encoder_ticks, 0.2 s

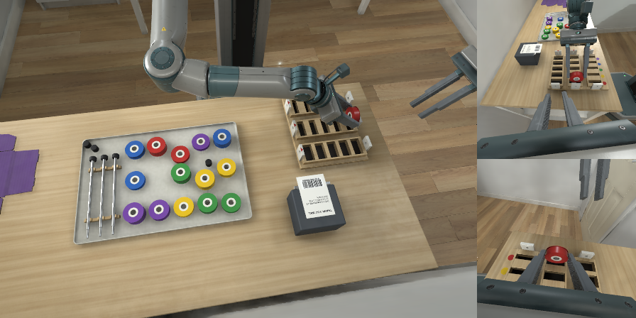R joints 74 16 -83 92 -93 47 -17, 611 181 70, 4 74 -67, 100 -6 0, 55. L joints 93 57 -92 79 -51 71 -67, 682 314 166, 9 -66 -74, -99 -12 -1, 28. Torso joints 654. Base. Camera 1021 -265 786, -42 10 -90, 20 98 2
2888,2231,1107,3097,985,2577,1856,55,3103,2696,998,2950,1471,2853,1280,28,654,0,0,2048

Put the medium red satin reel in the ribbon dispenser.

2881,2233,1109,3089,992,2576,1843,45,3103,2696,998,2950,1471,2853,1280,28,654,0,0,2048
